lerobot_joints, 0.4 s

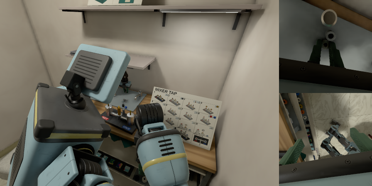R joints 156 72 -82 135 -52 110 -59, 299 -301 218, 0 0 -100, -77 -63 0, 110. L joints 121 55 -89 69 -101 83 -124, 632 491 24, 17 14 -98, 66 -76 0, 19. Torso joints 338. Base. Camera 99 -544 687, 48 72 -51, 83 -55 1
{"right_j1.pos": 155.7, "right_j2.pos": 72.2, "right_j3.pos": -81.9, "right_j4.pos": 134.9, "right_j5.pos": -52.3, "right_j6.pos": 109.6, "right_j7.pos": -59.0, "right_grip.pos": 100, "left_j1.pos": 121.2, "left_j2.pos": 54.8, "left_j3.pos": -89.4, "left_j4.pos": 68.7, "left_j5.pos": -100.7, "left_j6.pos": 82.6, "left_j7.pos": -124.4, "left_grip.pos": 17, "t1.pos": 338.0, "forward.pos": 0.0, "left.pos": 0.0, "turn_left.pos": 0.0}

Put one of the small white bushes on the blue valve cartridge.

{"right_j1.pos": 155.7, "right_j2.pos": 72.2, "right_j3.pos": -81.9, "right_j4.pos": 134.9, "right_j5.pos": -52.3, "right_j6.pos": 109.6, "right_j7.pos": -59.0, "right_grip.pos": 100, "left_j1.pos": 123.1, "left_j2.pos": 54.6, "left_j3.pos": -88.7, "left_j4.pos": 68.6, "left_j5.pos": -100.4, "left_j6.pos": 85.1, "left_j7.pos": -124.8, "left_grip.pos": 14, "t1.pos": 338.0, "forward.pos": 0.0, "left.pos": 0.0, "turn_left.pos": 0.0}
